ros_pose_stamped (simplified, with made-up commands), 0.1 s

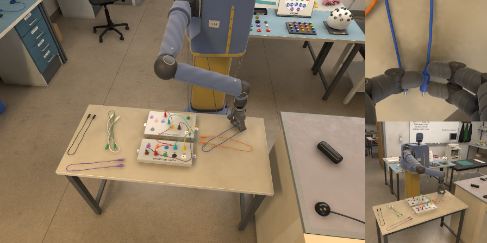R 591 117 21, -5 11 -99, -90 -44 0, 4, tips 0 -15 158, 15 11 159, -15 12 160. Base. Camera 1591 -227 1249, -64 -1 -77, -1 100 0
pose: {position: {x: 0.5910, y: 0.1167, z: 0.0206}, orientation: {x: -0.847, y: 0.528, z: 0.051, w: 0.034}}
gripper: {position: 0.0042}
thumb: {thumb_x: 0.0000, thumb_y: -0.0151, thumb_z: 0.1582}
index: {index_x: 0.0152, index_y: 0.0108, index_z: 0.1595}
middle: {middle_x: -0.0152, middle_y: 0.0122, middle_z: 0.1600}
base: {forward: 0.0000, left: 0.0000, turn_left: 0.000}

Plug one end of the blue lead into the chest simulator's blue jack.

pose: {position: {x: 0.5902, y: 0.1167, z: 0.0396}, orientation: {x: -0.847, y: 0.528, z: 0.052, w: 0.033}}
gripper: {position: 0.0000}
thumb: {thumb_x: 0.0000, thumb_y: -0.0112, thumb_z: 0.1566}
index: {index_x: 0.0152, index_y: 0.0089, index_z: 0.1585}
middle: {middle_x: -0.0152, middle_y: 0.0087, middle_z: 0.1583}
